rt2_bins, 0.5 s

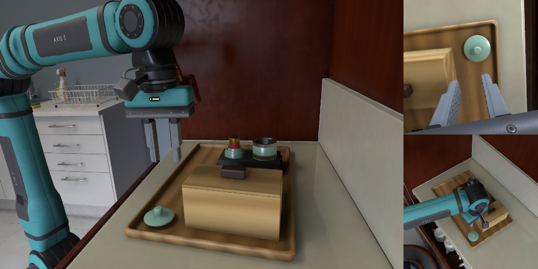R 540 -133 133, 0 0 -100, -100 -9 0, 31. Camera 736 -555 311, -27 91 -30, 96 27 -6

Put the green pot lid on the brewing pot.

0 120 117 89 128 128 131 183
